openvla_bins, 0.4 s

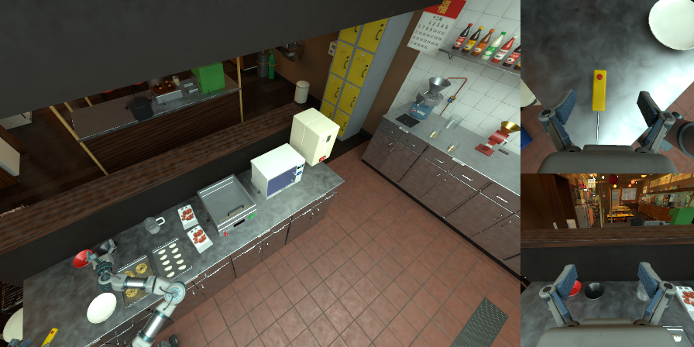R -846 383 1144, -58 -57 58, 81 -44 38, 96. L -1169 896 1148, 9 3 100, 99 13 -9, 96. Base. Camera 1552, 1 -64 -77

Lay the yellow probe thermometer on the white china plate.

128 128 128 128 128 128 255 116 142 156 126 127 129 150 128 128 128
